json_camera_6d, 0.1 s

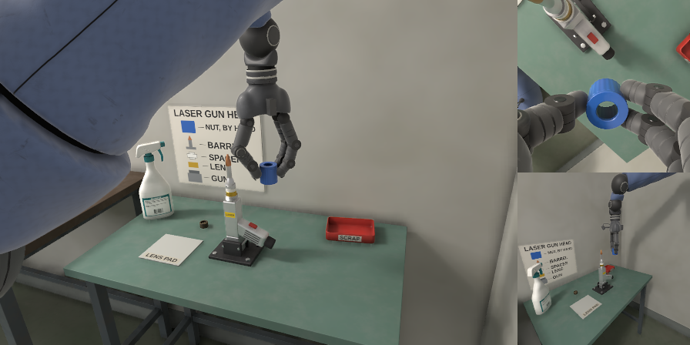R 18 -10 782, 6 93 36, 93 -19 32, 28, tips 0 -25 176, 15 25 178, -15 25 178. Base. Camera 525, -6 -93 -36
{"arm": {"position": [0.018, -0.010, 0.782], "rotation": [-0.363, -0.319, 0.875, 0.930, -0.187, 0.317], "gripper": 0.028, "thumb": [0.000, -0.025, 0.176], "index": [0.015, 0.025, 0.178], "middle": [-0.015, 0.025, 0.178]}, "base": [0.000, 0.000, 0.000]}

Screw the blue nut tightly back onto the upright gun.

{"arm": {"position": [-0.015, -0.049, 0.788], "rotation": [-0.435, -0.303, 0.848, 0.898, -0.211, 0.385], "gripper": 0.013, "thumb": [0.000, -0.014, 0.173], "index": [0.015, 0.015, 0.175], "middle": [-0.015, 0.017, 0.175]}, "base": [0.000, 0.000, 0.000]}
